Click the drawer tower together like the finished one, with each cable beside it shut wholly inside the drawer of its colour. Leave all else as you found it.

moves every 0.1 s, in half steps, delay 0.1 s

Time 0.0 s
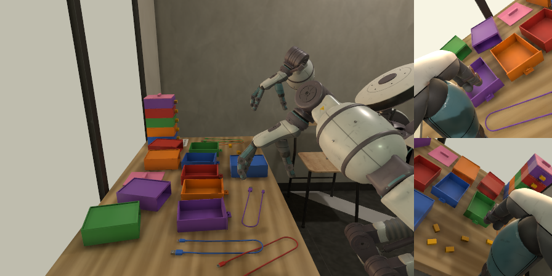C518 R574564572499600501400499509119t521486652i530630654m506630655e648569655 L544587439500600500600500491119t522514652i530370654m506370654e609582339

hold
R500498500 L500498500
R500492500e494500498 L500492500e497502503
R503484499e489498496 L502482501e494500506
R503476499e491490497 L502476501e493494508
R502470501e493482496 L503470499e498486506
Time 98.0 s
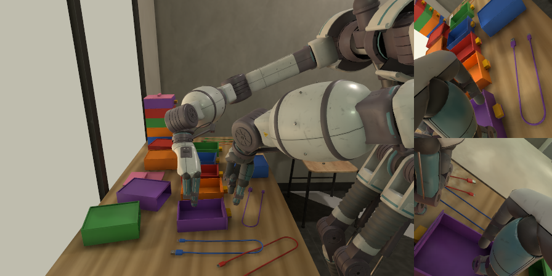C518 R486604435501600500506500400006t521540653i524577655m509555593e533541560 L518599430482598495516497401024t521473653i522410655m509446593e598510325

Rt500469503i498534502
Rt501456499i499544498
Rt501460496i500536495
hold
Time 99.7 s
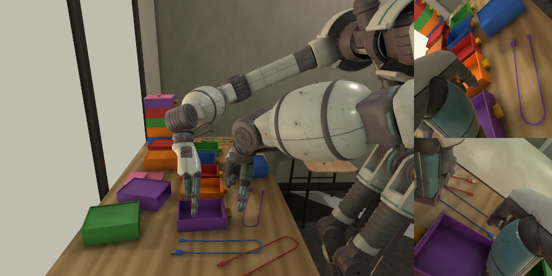C518 R486604435501600500506500400085t522486652i522630653m509555593e533541559 L518599430482598495516497401084t521513652i522371653m509446593e598510325

L490498478499522497500t500490501i499506502
L487498470499530496500t500488501i500509502
L484498465499536496500t500489500i500510501
L483498463497538495500t500490500i500510500
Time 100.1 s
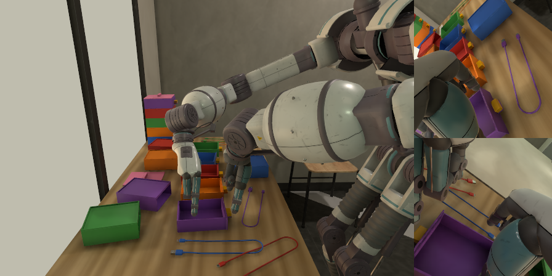C518 R486604435501600500506500400085t522486652i522630653m509555593e533541559 L516599425483598497499497400068t521502653i521379655m509446593e597510325

L483496463497538495500t500490500i500510500e473498510
L483496463497538495500t500491499i500510500
L483496463497538495500t501490493i500510497
L483496463496538494500t502489485i501510492
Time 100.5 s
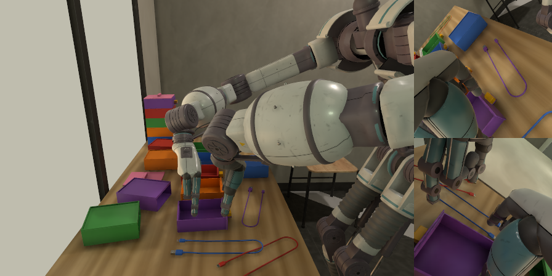C518 R486605435501600500506500400085t522486652i522630653m509555593e533541560 L512598417485599501471496404049t521489653i521392655m509446593e593510327

L483498463496540494500t502490483i502509487
L482498465496540494500t501495489i502509484
L483498463496538494500t501497494i501503492
L483498463496538494500t500498497i500501498e461498521
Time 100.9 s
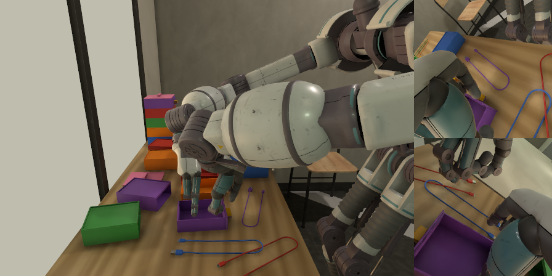C518 R486604435501600500506500400085t522486652i522630653m509555593e533541560 L509597410489599503445496417031t524477636i524406639m509446593e587511330

L483498463496538494500t501496497i500501502m500500499
L482498465495538496500t500500499i501501497m500499500
L485500463495540496500t500498502i501504499m500500499
L484498465495540496500t500491500i501511496m500500497
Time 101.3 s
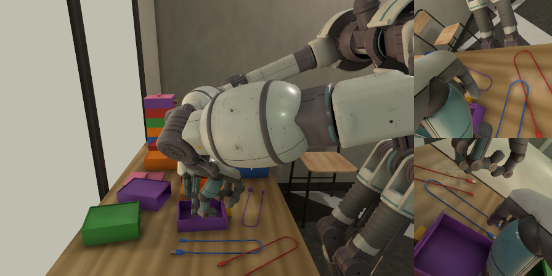C518 R486605435501600500506500400085t522486652i522630653m509555593e533541559 L506596402492600504424497435028t524475633i524407637m509446592e580511334

L484498465494538494500t500501500i500500498m500500501
L484498467494538494500t500498498i500502497m499500500
L484498467495540496500t500506500i499494500m500500502e468494521
L485498468494540498500t500504500m500500501e470492520
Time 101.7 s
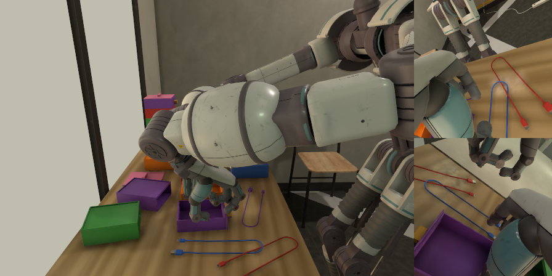C518 R486604435501600500506500400085t522486652i522630653m509555593e533541559 L503596395497600504409499459023t524472633i525411635m508446592e573512338

R503500497t500506501i500498500 L487498468495538496500e473494518
R522500484500494500500t500509501i500495501 L488500473493538496500e472496520
R546500469500486500500t500511501i500493502 L487500475492538497500
R568498453500478500500t500511500i500491501 L490498480494540498500
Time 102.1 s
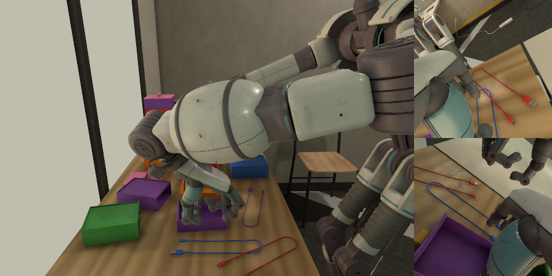C518 R489605433501600500509500400076t522494653i522626653m509555593e533541559 L500595389500600503401501486029t524476633i524408635m509446593e567511342

R582498445500474500500t499511500i499490501e497504463 L495500484494540498500
R587500440500474500500t499511500i499489500e497504459 L497500491494538500500
R586496438500474500500t500510500i500490500e499504453 L499500497494534500500
R587500440500474500500t500510495i500489500e500510449 L500502500496528501500
